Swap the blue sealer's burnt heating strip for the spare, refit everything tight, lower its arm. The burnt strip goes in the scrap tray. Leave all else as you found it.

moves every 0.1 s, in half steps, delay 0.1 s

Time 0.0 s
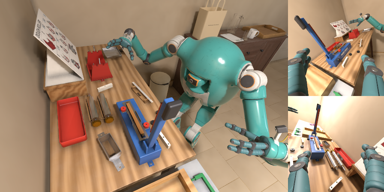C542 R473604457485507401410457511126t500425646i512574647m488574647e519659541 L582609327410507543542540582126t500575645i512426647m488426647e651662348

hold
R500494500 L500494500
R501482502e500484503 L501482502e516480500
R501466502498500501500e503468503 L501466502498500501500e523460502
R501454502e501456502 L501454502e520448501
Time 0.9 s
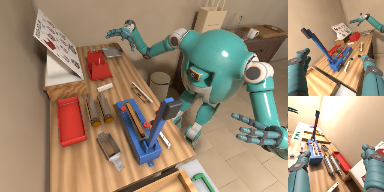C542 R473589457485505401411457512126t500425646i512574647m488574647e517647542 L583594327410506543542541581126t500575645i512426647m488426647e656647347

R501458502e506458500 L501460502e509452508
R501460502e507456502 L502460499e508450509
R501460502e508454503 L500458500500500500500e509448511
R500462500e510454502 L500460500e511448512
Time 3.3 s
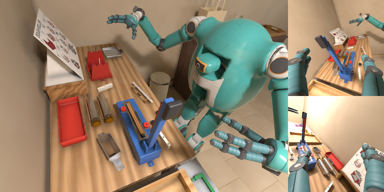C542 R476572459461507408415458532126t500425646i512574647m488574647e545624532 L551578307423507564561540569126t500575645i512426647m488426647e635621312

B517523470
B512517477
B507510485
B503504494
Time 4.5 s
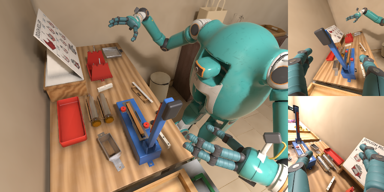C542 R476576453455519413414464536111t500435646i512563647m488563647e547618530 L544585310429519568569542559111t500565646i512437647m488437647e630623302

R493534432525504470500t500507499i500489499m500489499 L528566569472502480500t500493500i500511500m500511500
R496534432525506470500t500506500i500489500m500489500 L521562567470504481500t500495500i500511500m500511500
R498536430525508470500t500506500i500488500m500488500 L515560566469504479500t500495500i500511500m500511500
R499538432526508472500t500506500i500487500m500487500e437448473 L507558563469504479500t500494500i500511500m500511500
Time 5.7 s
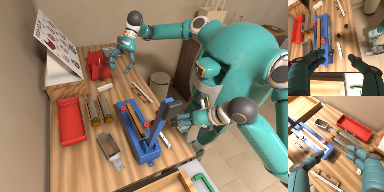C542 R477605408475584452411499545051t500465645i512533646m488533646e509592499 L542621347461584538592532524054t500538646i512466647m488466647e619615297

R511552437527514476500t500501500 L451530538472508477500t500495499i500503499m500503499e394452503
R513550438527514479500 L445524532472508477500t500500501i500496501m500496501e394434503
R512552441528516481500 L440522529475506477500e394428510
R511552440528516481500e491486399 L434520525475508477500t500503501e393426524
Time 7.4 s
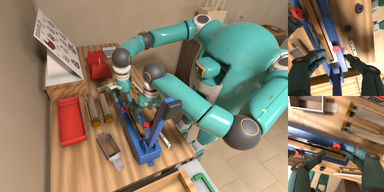C542 R483631381500600500444500583047t500467645i512531647m488531647e506585451 L512631358500600500600500506047t500532646i512468647m488468647e570583312

R502500499498608501500t500505500i500495500m500495500 L500500500500488500500t500494500i500505500m500505500
R499500498498610501500t500502500i500499500m500499500 L501500502500488500500t500498500i500501500m500501500
R499500498500610500500t500511497i500492498m500492498 L500498500500488500500t500490497i500508498m500508498
R499500498500610500500t500502500i500498500m500498500e499492498 L500500500500488500500t500499500i500503500m500503500
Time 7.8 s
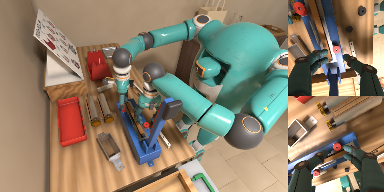C542 R483631381500600500521500598037t500472645i512527646m488527646e506585451 L512631358500600500599500515037t500527646i512473647m488473647e569582312

R500500500500610500500t500511497i500491498m500491498 L500500500500488500500t500492498i500506499m500506499
R498498501500608500500t500497501i500501501m500501501 L500500500500488500500t500503501i500499501m500499501
R500500500500608500500 L500500500500488500500
R497500500500608500500e498494501 L500500500500490500500
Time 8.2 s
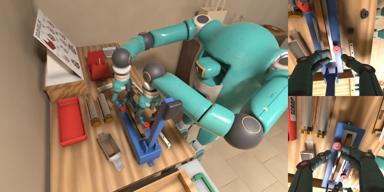C542 R483631381500600500581500559024t500480644i512521645m488521645e506585451 L512631358500600500597500524027t500521644i512477646m488477646e569582312

R498500501500610500500 L500500500501490502500
R498500501500610500500 L498500501501488502500
R500502500500602500500 L501502502500488500500
R500508503500578500500 L503516503500490500500
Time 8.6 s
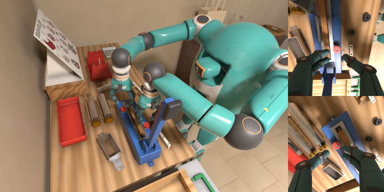C542 R483631381500600500598500481032t500475645i512524647m488524647e506585451 L512631358499600500595500532032t500525645i512476647m488476647e570582312

R501518504500552500500 L504530502500492500500
R501522502500540500500 L504534502500494500500
R501520502500536500500 L503528503500496500500
R501520504500536500500 L501518502
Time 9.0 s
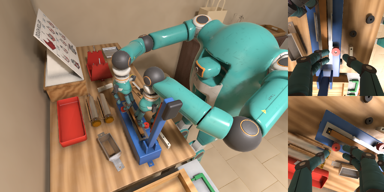C542 R483634381500600500579500439032t500475645i512524647m488524647e507588451 L512636359500600500593500538032t500525645i512476647m488476647e570585312

R501520504500532500500
R501512502500520500500
R500504500
hold
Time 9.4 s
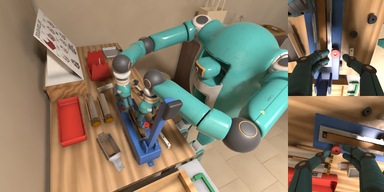C542 R483638382500600500563500422032t500475645i512524647m488524647e507591452 L513638359500600500592500538032t500525645i512476647m488476647e571586312

hold
R502512499t500503500i500496500m500496500 L501512502t500496500i500505500m500505500
R502522499t500504500i500495500m500495500 L501522502500498500500t500495500
R502516499i500495500m500495500 L500516500t500495500i500505500m500505500
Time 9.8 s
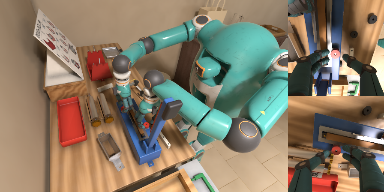C542 R483639382500600500563500422031t500475645i512524647m488524647e507591452 L513639359500600500592500538031t500525645i512476647m488476647e571587312

Rt500504500i500495500m500495500 L500504500t500495500i500505500m500505500
R500500500t500504500i500495500m500495500 Lt500495500i500499500m500505500
Ri500495500m500495500 Lt500495500i500499500m500505500
Rt500498500i500498500m500495500 Lt500493498i500507498m500506498
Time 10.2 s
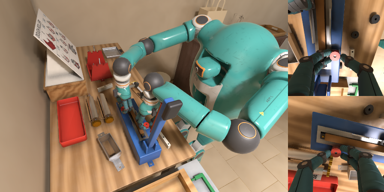C542 R483641382500600500563500422020t500480645i512517647m488517647e508592452 L513641359500600500592500539020t500518646i512480647m488482647e571588312

Rt500498500i500500499m500495500 Lt500479490i500520493m500518493
Rt500515495i500488496m500490496 Lt500467479i500530486m500529485
R500500500501492502500t500530486i500477490m500479490 L500500500502496499500t500464476i500533484m500531484
R500500500501454502500t500533483i500475488m500476487 L498500501502478499500t500464476i500534483
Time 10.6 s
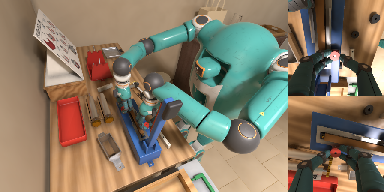C542 R484641382500600500564500423016t500480645i512515646m488513646e508592452 L513641359500600500592500540013t500515644i512481646m488487645e571588312

R499498498500414500500t500528486i500479491m500480490 L498498504500456500500t500465477m500525487
R500498497499394498500t500530484i500477489m500478489 L498498504500446500500m500523488
R502498499499390498500t500533481i500474487m500475487 L498498504500440500500i500532484
R502498499500392500500t500536478i500471485m500473485 L498500504500420500500
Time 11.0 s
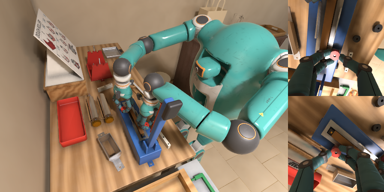C542 R483641382500600500594500466014t500482645i512514646m488512646e507590452 L513641359500600500579500562012t500515644i512482646m488489645e571589312

R502498499500392500500t500537476i500470484m500472484 L497498503501400502500
R503498497500390500500t500537477 L497498503501390502500
R503498497500388500500e498494501 L496498501503388500500i500534483
R503498497499388498500 L496498501503388500500e498506507
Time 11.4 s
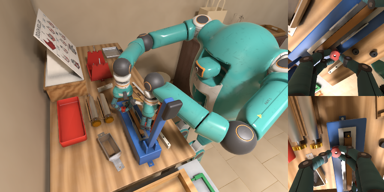C542 R484641382500600501584500554013t500482644i512514646m488512646e506587453 L513641360500600500512500599012t500515644i512482646m488489645e571592314

R503498497499392498500 L496498498500388500500e497496503
R503498497500392500500 L496498498500388500500
R503498497500390500500 L497498497500388500500
R504498499499390498500 L497498497501388502500e499494498
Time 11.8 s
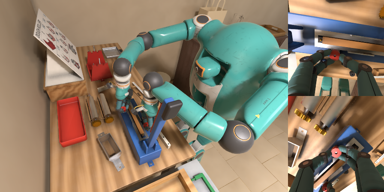C542 R484641382500600500528500596013t500483644i512514646m488512646e505585453 L512641360500600500443500582012t500515644i512482646m488490645e571593314

R504498499499390498500 L499498496501388502500
R504498499500390500500 L500498494500388500500m500521489
R504498499500392500500 L500498494500390500500e500494497
R504498499499392498500 L502498493500390500500
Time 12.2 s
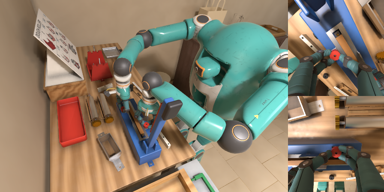C542 R484641382500600501448499585013t500483644i512514646m488512646e505583454 L511641360500600500401500512012t500515644i512482646m488490645e570593315

R504498499499390498500 L503498495501390502500
R503498500500392500500 L506498495501390502500e503496495
R503498500500390500500 L506498495500388500500e503492495
R503498500502392499500 L507498496500390500500e503506500
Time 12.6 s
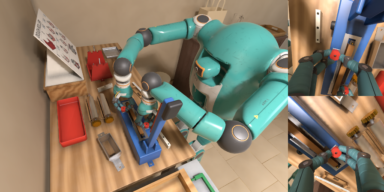C542 R484641382500600500402500520013t500483644i512514646m488512646e504581454 L511641360499600500424500435012t500515644i512482646m488490645e570592315

R503498500502392499500 L509498498500388500500e503498495
R503498500499402498500 L509498498503390500500e502494493
R503498500499414498500 L508498501503394500500
R503498500500418500500 L510498502500402500500
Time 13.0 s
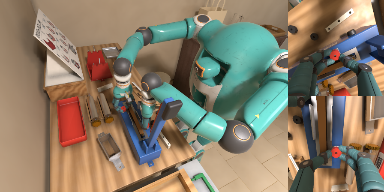C542 R483641382500600500416500445013t500483644i512514646m488512646e504579454 L511641359500600500497500400012t500515644i512482646m488490645e571592314

R503498500500424500500 L508498503500418500500
R503498500500452500500 L507498505500452500500
L507498505500482500500t500465476i500535482m500520490
hold
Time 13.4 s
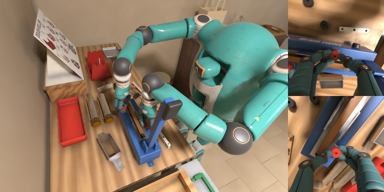C542 R483641382500600500455499411013t500483644i512514646m488512646e504578455 L511641358500600500553500415012t500515644i512482646m488490645e571595315

hold
R503494500t500529485i500476489m500478490 L505494506t500472484i500527488m500516493
R503490500t500510496i500491497m500492497 L504490505t500490496i500510497m500506498
R503486500t500499500i500501500m500501500 L504486505t500501500i500499500m500499500
R503484500500508500500t500498500i500502500m500502500 L504482505500510500500t500502500i500498500m500498500
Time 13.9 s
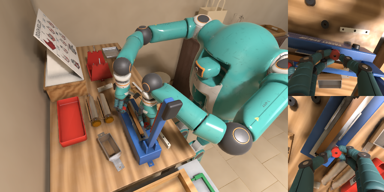C542 R483640382500600500455500411015t500482645i512515646m488513646e504578455 L511641358500600500554500416014t500516645i512481647m488489646e571594315

R503484500500546500500t500497499i500502499m500502499 L504484505500548500500t500502499i500497499m500498499
R504496502500588500500i500503499m500502499 L504494505499588498500t500503500i500497500m500498499
R501506502502606499500t500498500i500505500m500506500 L498502501499606498500t500502500i500499500
R500502500500608500500t500499501e502514499 L497500500499610498500i500501500m500499499
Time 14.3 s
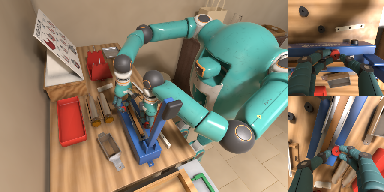C542 R484638382500600500428500431020t500479644i512517646m488516646e504577454 L512639359500600500522500402019t500518644i512478646m488486645e571592314

R500500500501610502500m500505501 L498500501500610500500m500499500
R503500500500610500500 L498498501500610500500i500501500
R502500499500608500500 L498500501499608498500t500502500m500495501
R500500497500610500500t500499501i500501501 L498500501499610498500t500503501m500495501
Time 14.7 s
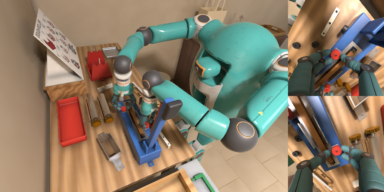C542 R484638382500600500400500506026t500478645i512521646m488521647e504579454 L512639359500600500443500418020t500519644i512479646m488485645e570588313

R500500497500610500500 L500500503500610500500t500503501i500499500m500495501
R500500500501608502500 L503498503500610500500
R499500498501610502500 L503498503500610500500
R499500498498610501500 L501498502500610500500t500501500
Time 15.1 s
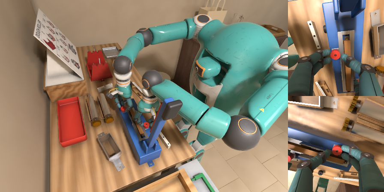C542 R484638382500600500437500578028t500477646i512522647m488522647e505581454 L512639360500600500401500487026t500522645i512478646m488480646e570584313

R499500498498610501500 L503502500499610498500m500499500
R499498498500610500500e503514497 L503500500499610498500
R499500498500610500500 L501500502500610500500
R498500501500610500500 L503500500500610500500
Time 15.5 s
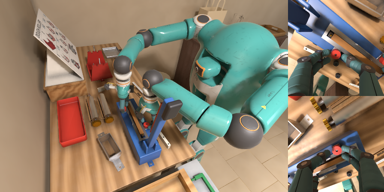C542 R484638381500600500515500599028t500477646i512522647m488522647e505583453 L512639360500600500423500564027t500523645i512478646m488479646e569582312

R497498500500608500500 L503498500500610500500
R500500500500608500500 L502500499500610500500
R500502500500610500500 L502500499500608500500
R498500501500610500500 L502500499500608500500
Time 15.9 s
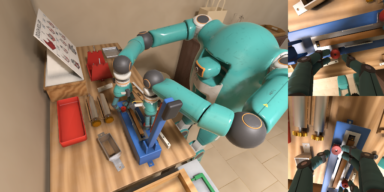C542 R484638381500600500588500548028t500477646i512522647m488522647e506585453 L513639360500600500506500600027t500523645i512478646m488478646e570579311

R498500501500610500500 L502500496499610498500
R498500501500610500500e505518496 L502500496499610498500
R498500501501610502500 L500498497500612500500
R500500500500602500500 L499500498500604500500
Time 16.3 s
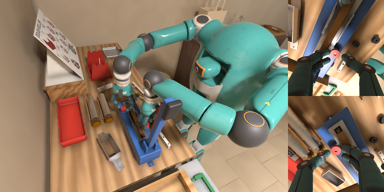C542 R483638382500600500594500467028t500477646i512522647m488522647e506589452 L513639359500600500578500563027t500523645i512478646m488478646e570577310

R500498500500562500500 L499500498500562500500
R498500501500522500500 L500500500500522500500
R500500500
hold
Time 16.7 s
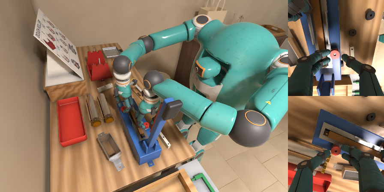C542 R483638382500600500575500434028t500477646i512522647m488522647e507590452 L513639359500600500596500529027t500523645i512478646m488478646e570577310

R500502500t500505500i500495500m500495500 L500502500t500496500i500504500m500503500
R500508500t500506500i500494500 L500508500m500504500
R501514502t500506500i500494500m500495500 L500514500t500496500i500504500
R501512502t500501500i500494500m500495500 L500512500t500496500i500499500m500504500
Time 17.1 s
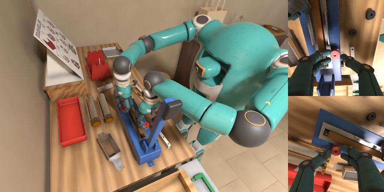C542 R483639382500600500575500434020t500480646i512518647m488518647e507590453 L513640359500600500596500529021t500519645i512480647m488482646e570577311

Ri500499499m500495500 Lt500496500m500504500
Rm500498500 Lt500496500
Rt500512496i500492497m500495498 Lt500497499i500505499m500502499
Rt500520492i500486495m500490495 Lt500489495i500512496m500509496
R500500500500492500500t500520491i500485495m500488495 L500500500500492500500t500481491i500518494m500515494
